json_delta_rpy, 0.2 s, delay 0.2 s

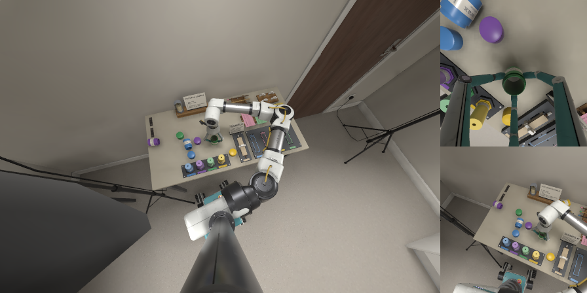R 450 -169 62, 0 1 -100, 13 -99 -1, 46, tips 0 -28 198, 25 16 199, -27 17 199. Camera 49 -32 1015, 33 -15 -93, -42 -91 0

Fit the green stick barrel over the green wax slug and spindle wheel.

{"arm": {"position": {"x": -27.8, "y": 18.2, "z": 29.9}, "rotation": {"roll": 0.1, "pitch": -0.1, "yaw": 2.0}, "grip": 0.18}}
